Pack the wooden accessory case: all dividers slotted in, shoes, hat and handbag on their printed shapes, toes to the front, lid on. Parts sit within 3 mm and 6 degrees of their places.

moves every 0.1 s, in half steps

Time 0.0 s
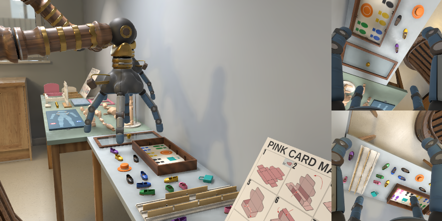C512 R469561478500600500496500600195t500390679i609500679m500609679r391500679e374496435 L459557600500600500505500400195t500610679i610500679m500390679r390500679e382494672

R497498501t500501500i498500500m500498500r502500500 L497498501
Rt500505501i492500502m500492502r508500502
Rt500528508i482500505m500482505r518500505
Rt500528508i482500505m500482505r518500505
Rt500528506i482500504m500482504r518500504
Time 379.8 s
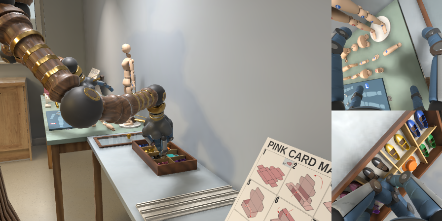C512 R493610568504592538590479539000t500535614i491499660m499492639r478500680e447539447 L404579683538578550570510430195t500610679i610500679m500390679r390500679e282511689

R471494501471500506500t500499508r502500499
R468496502468500506500
R468498502466500505500i488501487
R469500500468500506500
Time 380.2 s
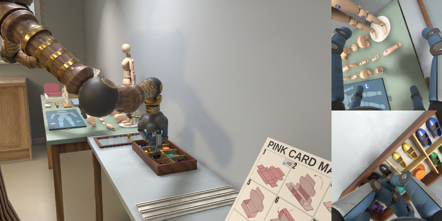C512 R487610568500599516590493542000t500535614i491499660m499492639r480500679e456533457 L404579683538578550571510430195t500610679i610500679m500390679r390500679e282511689

R479508499476500504500t500499506e529482548
R489518498487500502500e515492530
R495522497e501502514
R498522496t500499507e496506507
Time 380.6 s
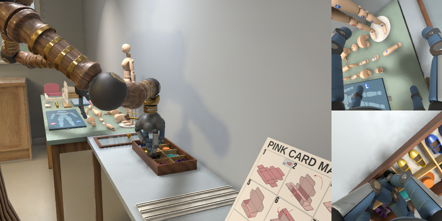C512 R484613568498600504590500543000t500535614i491500660m499492639r480500679e460531464 L404579683538578549570510430195t500610679i610500679m500390679r390500679e282511689

R499516497t500499508
R498510499
hold
hold
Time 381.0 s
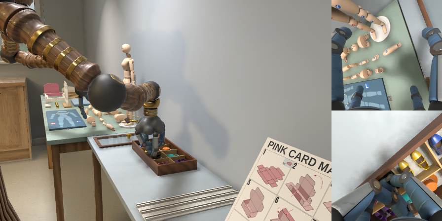C512 R484616568498600504590500543000t500535614i491499660m499492638r480500679e459532465 L404579683538578549570510430195t500610679i610500679m500390679r390500679e282511689

R497498501
R496498502t500499506
R496498502
R497496501
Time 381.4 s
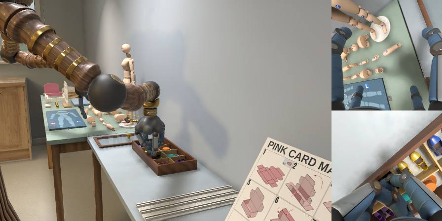C512 R484616569498600504590500543000t500535614i491500660m499492639r480500679e459532465 L404579683538578549570510430195t500610679i610500679m500390679r390500679e282511689

R499492497t500499507
R500486496t500499508
R499482497
R499480497
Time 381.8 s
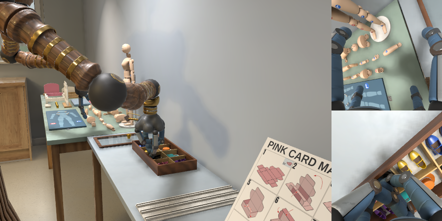C512 R484613569498600504590500543000t500535614i491499660m499492638r480500679e460532465 L404579683538578549570510430195t500610679i610500679m500390679r390500679e282511689

hold
hold
R498498499t500499507
Rt500499506
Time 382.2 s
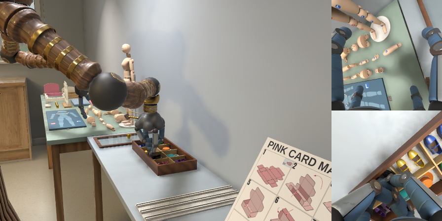C512 R484612569498600505590500543000t500535614i491500660m499492639r480500679e460531465 L404579683538578549570510430195t500610679i610500679m500390679r390500679e282511689

hold
R499496497t500499507
R499494497t500499508
R499484497
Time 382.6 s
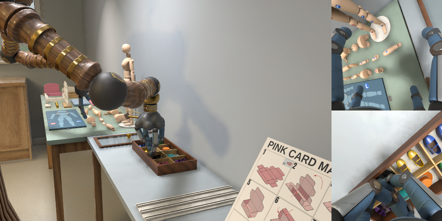C512 R484611569498600505590500543000t500535614i491499660m499492638r480500679e460531465 L404579683538578549570510430195t500610679i610500679m500390679r390500679e282511689

R500476496500502500500
R506470490503510502500
R515470483505520503500e498498480
R524478475508536507500t500499507e489506472
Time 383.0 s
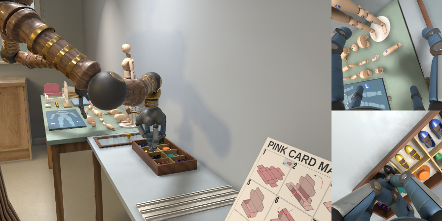C512 R485605567497600507594500535000t500535614i491499660m499492639r480500679e460530462 L404579683538578549570510430195t500610679i610500679m500390679r390500679e282511689

R534488467510548511500t500499506e476518467
R543498460512560514500e464530467
R546504458513566517500t500499507e460534469
R543506460511560516500t500499508
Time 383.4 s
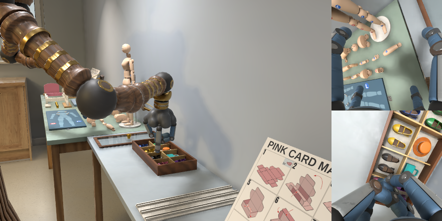C512 R494604560492598518599510493000t500535614i491499660m499492639r480500679e453536454 L404579683538578549570510430195t500610679i610500679m500390679r390500679e282511689

R537506466508550514500
R525504478505536510500
R514502485503522507500
R506500490501510503500
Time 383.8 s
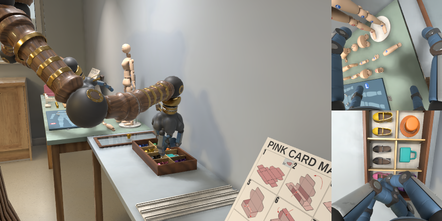C512 R500605555489596525592519465000t500535614i491499660m499492639r480500679e448541452 L404579683538578549570510430195t500610679i610500679m500390679r390500679e282511689

Rt500499507
Rt500499506
R498498499
R498498499501498498500t500499507
R498500503503492495500t500499508
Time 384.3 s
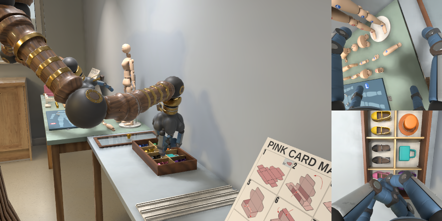C512 R501605554490596525592519465000t500535614i490499660m499492639r480500679e447541452 L404579683538578549570510430195t500610679i610500679m500390679r390500679e282511689

R494502510505482491500
R489506519509468485500e503496495
R485508526512454477500e501496491
R482510534512442468500e498498492
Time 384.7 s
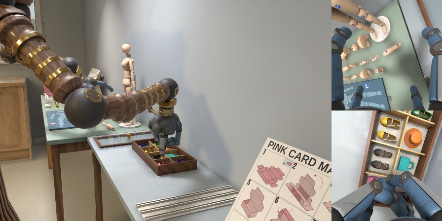C512 R499607559494596529599509488000t500535614i490499660m499492639r480500679e447540450 L404579683538578549570510430195t500610679i610500679m500390679r390500679e282511689

R481512540513436463500t500499507e498496492
R480510537511440467500t500499506e502494492
R484508530509450470500e501496494
R489506522506464478500t500499507e500496496
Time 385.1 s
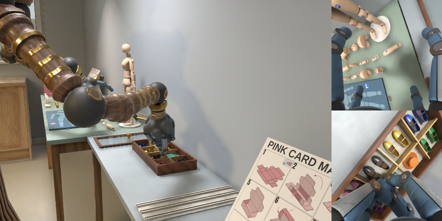C512 R495609568504593536593483533000t500535614i490499660m499492639r480500679e447539449 L404579683538578549570510430195t500610679i610500679m500390679r390500679e282511689

R494502510506478487500t500499508e502496497
R495500504503490495500
R498498499501498498500
hold
hold
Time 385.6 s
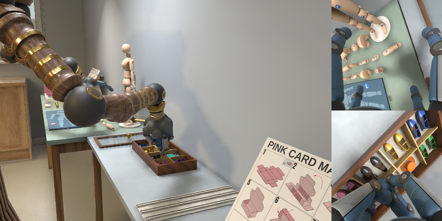C512 R495610570506592538588477542000t500535614i490499660m499492639r480500679e448539448 L404579683538578549570510430195t500610679i610500679m500390679r390500679e282511689

Rt500499506i505501506r507500499
Ri514501511r516500491
Ri514501511
Rt500499507i515500510r516500491
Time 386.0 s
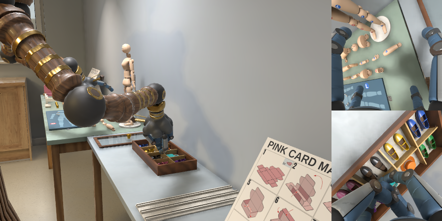C512 R495610570506592538588477541000t500535614i504500671m499492640r489500675e448539448 L404579683538578549570510430195t500610679i610500679m500390679r390500679e282511689

Ri515500508r515500490
Rt500499508i513500506r515500490
Rr514500489
Rr513500489
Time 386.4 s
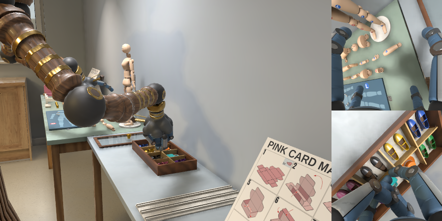C512 R495610570506592538588477541000t500535614i518500678m499492639r504500665e448539448 L404579683538578549570510430195t500610679i610500679m500390679r390500679e282511689

Rr513500488
Rt500499506r512500488
Rr512500488
Rr512500487
R499500497
R498506496t500499507r512500487
R495512497t500499508
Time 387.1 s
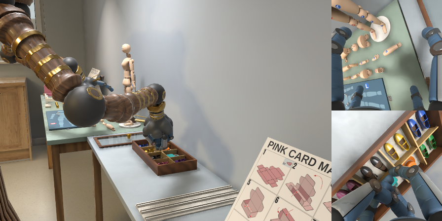C512 R495611569506592538588477541000t500535614i520500679m500492639r509499660e447539448 L404579683538578549570510430195t500610679i610500679m500390679r390500679e282511689

R497520498
R499524497
R501520498r512501487
R500512500t500499506
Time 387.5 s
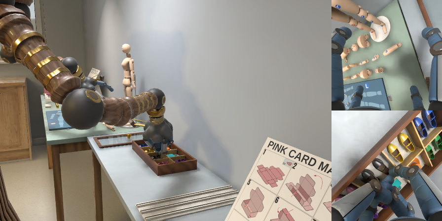C512 R495615569506592538588477542000t500535614i520500679m500492639r509499660e446541449 L404579683538578549570510430195t500610679i610500679m500390679r390500679e282511689

hold
R499500497
R500498496t500499507
R501498494t500499508
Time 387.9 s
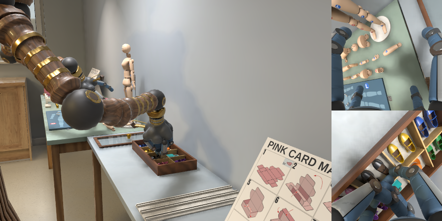C512 R495616570506592538588477541000t500535614i520500679m500492639r509499660e446541449 L404579683538578549570510430195t500610679i610500679m500390679r390500679e282511689

R501498494
R500496496
R498492496t500499508
R497486498
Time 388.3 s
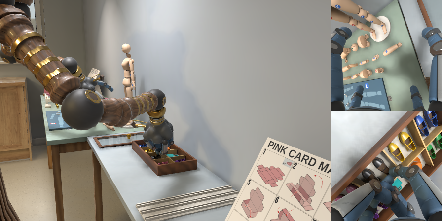C512 R495615569506592538588477541000t500535614i520500679m500492639r509499660e446541448 L404579683538578549570510430195t500610679i610500679m500390679r390500679e282511689

R497482498t500499507
R497480498t500499506
R497488498
Rt500499507
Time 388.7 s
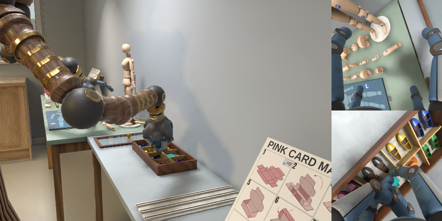C512 R495612569506592538588477541000t500535614i520500679m500492639r509499660e446540448 L404579683538578549570510430195t500610679i610500679m500390679r390500679e282511689

Rt500499508
hold
Ri493500499r495501506
Ri484500491r486501511
Rr486501511
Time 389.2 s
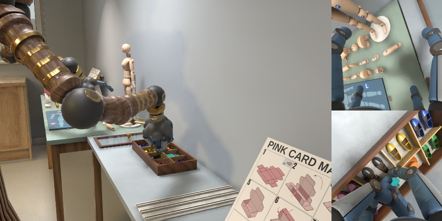C512 R495612569506592538588477541000t500535614i514500677m500492640r500500668e446540448 L404579683538578549570510430195t500610679i610500679m500390679r390500679e282511689

Rt500499506i484500491r485500510
Ri485500490r485500509
Ri486500490r488500506
Ri486500489
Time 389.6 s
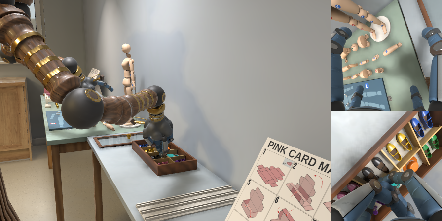C512 R495612569506592538588477541000t500535614i498500666m500492640r483500678e446540448 L404579683538578549570510430195t500610679i610500679m500390679r390500679e282511689

Rt500499507i487500488
Ri487500488
Ri488500488
Rt500499508i488500488
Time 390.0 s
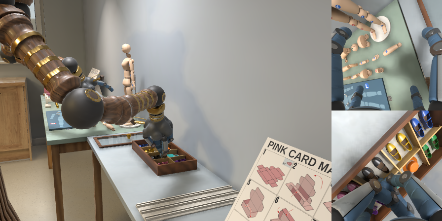C512 R495612569506592538588477541000t500535614i491500660m499492639r481500679e446540448 L404579683538578549570510430195t500610679i610500679m500390679r390500679e282511689

Ri488500487
Rt500499506
R499496497
R497490498498500499500
R494484499496500500500t500499507
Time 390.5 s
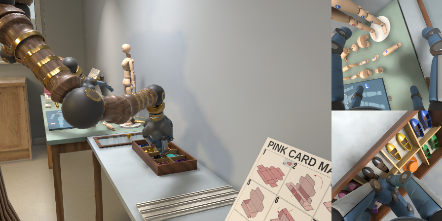C512 R494611569506593537588477542000t500535614i491500660m499492639r481500679e446540448 L404579683538578549570510430195t500610679i610500679m500390679r390500679e282511689

R484486500485500502500e532478521
R477492500473500502500t500499508e547468542
R472496500466500503500e550468556
R469498500463502503500
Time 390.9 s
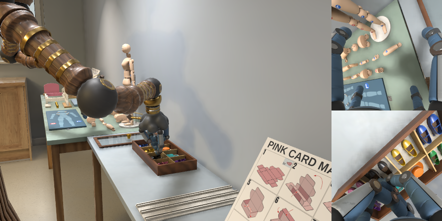C512 R489610568504598517589488545000t500535614i491500660m499492639r481500679e455534455 L404579683538578550571510430195t500610679i610500679m500390679r390500679e282511689

R468498502463502503500
R471500501467500504500t500499506
R482510499477500503500
R489518498488500500500
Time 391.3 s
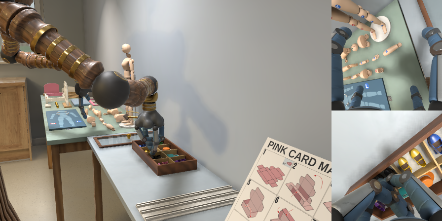C512 R484611568502600497589499546000t500535614i491500660m499492639r481500679e461531468 L404579683538578549570510430195t500610679i610500679m500390679r390500679e282511689

R495522497496500500500t500499507
R498522496t500499508
R499516497
R498508499
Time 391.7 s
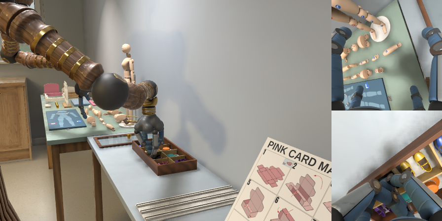C512 R484616568502600495589500546000t500535614i491499660m499492638r481500679e461532470 L404579683538578549570510430195t500610679i610500679m500390679r390500679e282511689

R498502499t500499508
R498500499
R497498501t500499506
R495498504e507494509
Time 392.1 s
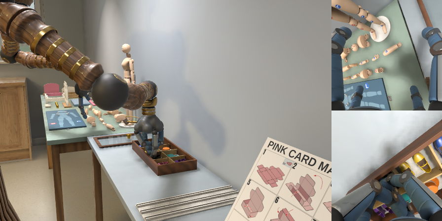C512 R484616569502600495589500546000t500535614i491500660m499492639r481500679e460533470 L404579683538578549570510430195t500610679i610500679m500390679r390500679e282511689

R497498505
R499496502t500499507
R498492499t500499508
R498486496
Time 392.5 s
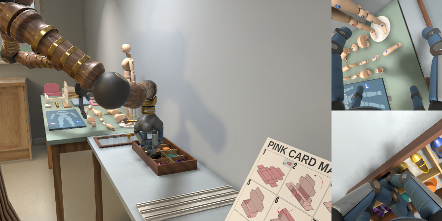C512 R484615569502600495589500546000t500535614i491499660m499492639r481500679e461532471 L404579683538578549570510430195t500610679i610500679m500390679r390500679e282511689

R498482496
R499480497t500499508
R499486497
Rt500499507
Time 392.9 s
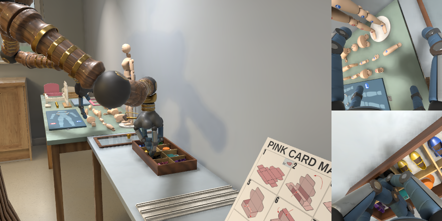C512 R483612569502600496589500546000t500535614i491500660m499492639r481500679e462531470 L404579683538578549570510430195t500610679i610500679m500390679r390500679e282511689

Rt500499506
hold
Rt500499507
R499496497t500499508
R499492497
R499484497
R500476496500502500500i488501487
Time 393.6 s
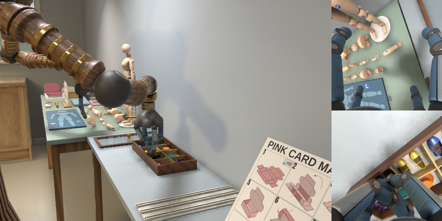C512 R483610569502600496589500546000t500535614i491499660m499492638r481500679e462530470 L404579683538578549570510430195t500610679i610500679m500390679r390500679e282511689

R507470492503512502500
R514470485508522502500t500499507
R525478473513538506500t500499506e482512461
R535488465518552509500e471524452
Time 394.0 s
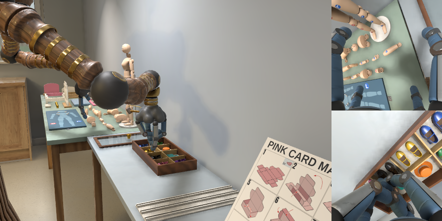C512 R487604566500600501596500529000t500535614i491500660m499492639r481500679e460531465 L404579683538578549570510430195t500610679i610500679m500390679r390500679e282511689

R545496457521562515500t500499507e458536449
R548504454522566518500t500499508e450542456
R544506459517562518500e454536468
R535506465514552515500e464528478
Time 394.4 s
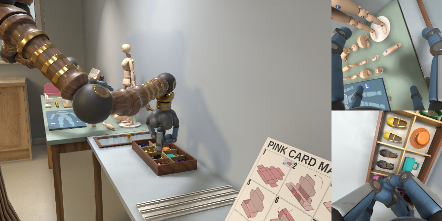C512 R496605559493598516599509488000t500535614i491499660m499492638r481500679e450539455 L404579683538578549570510430195t500610679i610500679m500390679r390500679e282511689

R524504475512536512500
R515500483507522509500
R507500492502510504500t500499507
Rt500499506
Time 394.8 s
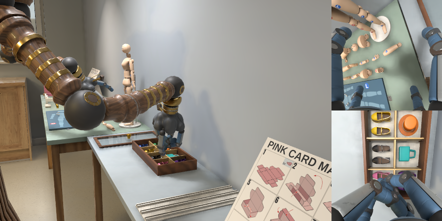C512 R501605555489596526591520465000t500535614i491500660m499492639r481500679e446542453 L404579683538578549570510430195t500610679i610500679m500390679r390500679e282511689

hold
Rt500499507
R498498499t500499508
R497498510499496497500
R493500526499492497500
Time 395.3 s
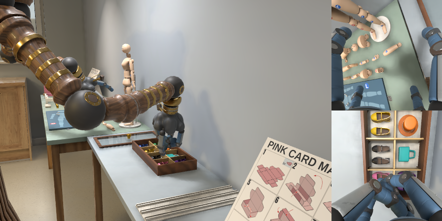C512 R501605556490596525592519466000t500535614i491499660m499492638r481500679e447542453 L404579683538578550570510430195t500610679i610500679m500390679r390500679e282511689

R487500553499484495500
R482500576496476491500e537482555
R479500597496468488500t500499507e547474573
R474502613496464488500t500499506e548472592
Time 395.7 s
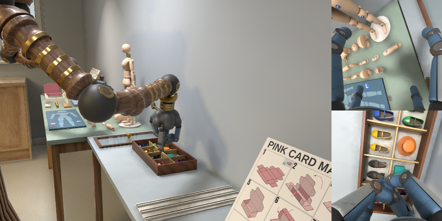C512 R498606569491597522597514479000t500535614i491500660m499492639r481500679e454539465 L404579683538578550571510430195t500610679i610500679m500390679r390500679e282511689

R472502621496462488500e544468606
R472502621496462488500t500499507e538466612
R473500619497462489500t500499508e529464618
R473500615496462491500e519464619
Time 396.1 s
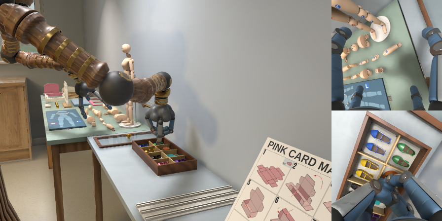C512 R492607599494599514599505511000t500535614i491499660m499492639r481500679e463531490 L404579683538578550571510430195t500610679i610500679m500390679r390500679e282511689

R476500602496466491500e510466611
R480500584498472492500e502472594
R487498557499480495500e499478567
R491498534499488497500t500499507
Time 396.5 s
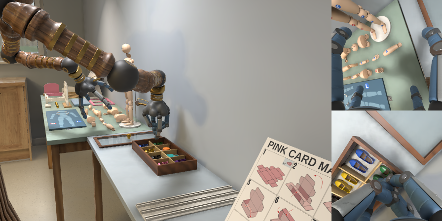C512 R488607618496599509595501532000t500535614i491500660m499492639r481500679e464524511 L404579683538578549571510430195t500610679i610500679m500390679r390500679e282511689

R496498514t500499506
hold
Rt500499507
Rt500499508
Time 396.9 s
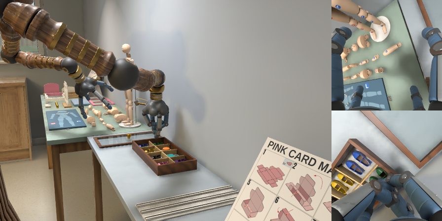C512 R488607620496599509594500534000t500535614i491499660m498492639r481500679e464524513 L404579683538578549570510430195t500610679i610500679m500390679r390500679e282511689

R499500497
R499508497
R500514496
R499520495
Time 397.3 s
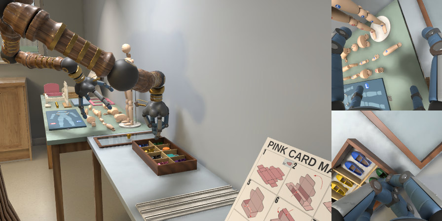C512 R488609620496599509594500534000t500535614i491499660m498492639r481500679e464525513 L404579683538578549570510430195t500610679i610500679m500390679r390500679e282511689

R498522496t500499507
R498516499t500499506
R498508499
R499502497t500499507
